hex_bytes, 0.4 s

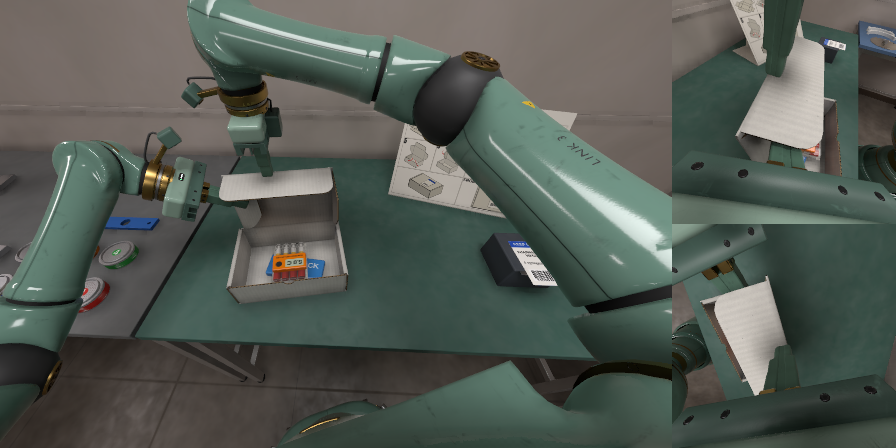R -137 257 377, -1 100 9, -9 -9 99, 0. L -193 310 341, 80 55 23, 22 9 -97, 0. Base. Head -16 48. Camera 503, 0 74 67, 100 0 0

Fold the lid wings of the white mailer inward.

800800800800800800FD882976285B800800800FF6800800800800800
